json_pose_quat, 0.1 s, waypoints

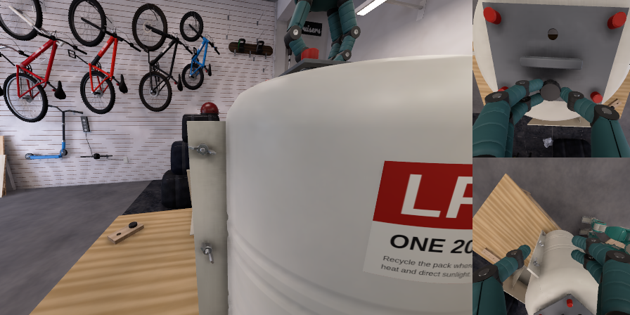R 564 -229 1190, 1 1 -100, -99 -12 -1, 60, tips 0 -39 146, 12 38 146, -12 37 147. L 507 104 1162, 2 -4 -100, -69 72 -4, 22, tips 0 20 145, 12 -19 146, -12 -18 146. Base. Head 34 12. Camera 184 53 1063, 81 55 -21, 56 -83 0
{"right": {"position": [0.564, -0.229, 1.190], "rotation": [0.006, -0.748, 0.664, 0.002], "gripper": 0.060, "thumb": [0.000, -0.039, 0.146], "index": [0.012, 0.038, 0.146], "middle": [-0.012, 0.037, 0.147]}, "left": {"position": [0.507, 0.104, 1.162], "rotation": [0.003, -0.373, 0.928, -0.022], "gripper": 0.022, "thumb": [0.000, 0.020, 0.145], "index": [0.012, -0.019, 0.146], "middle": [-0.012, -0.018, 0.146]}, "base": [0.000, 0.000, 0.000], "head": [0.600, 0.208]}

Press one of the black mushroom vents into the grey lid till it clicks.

{"right": {"position": [0.563, -0.229, 1.190], "rotation": [0.009, -0.748, 0.664, -0.005], "index": [0.012, 0.037, 0.146]}, "left": {"position": [0.507, 0.104, 1.163], "rotation": [0.002, -0.373, 0.928, -0.023], "gripper": 0.007, "thumb": [0.000, 0.001, 0.137], "index": [0.012, -0.002, 0.139], "middle": [-0.012, -0.002, 0.140]}, "head": [0.606, 0.208]}
